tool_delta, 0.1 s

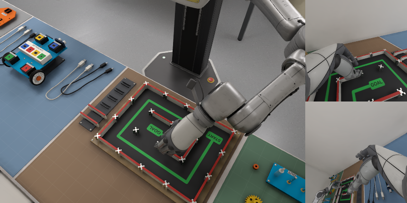R -374 396 753, 71 19 -68, -70 10 -71, 104, tips 9 -10 133, 25 112 135, 7 113 135, -11 113 131. L 13 665 310, -44 87 20, 55 9 83, 8, tips 16 -34 135, 17 -68 135, 7 -47 78, -11 -44 71. Base. Camera 739, -2 82 56, 100 2 0

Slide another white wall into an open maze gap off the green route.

R500501500 L546498523498501500501t500500500i500500500m500500501r500500500 B500500500
